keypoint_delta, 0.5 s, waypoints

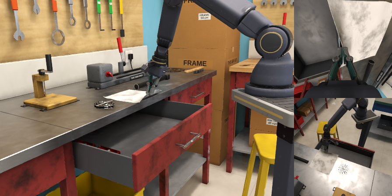R 7 268 1153, -27 95 18, -79 -33 52, 2. Camera 438, -1 25 97, 100 3 0

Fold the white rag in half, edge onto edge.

R460488526562505461567519457
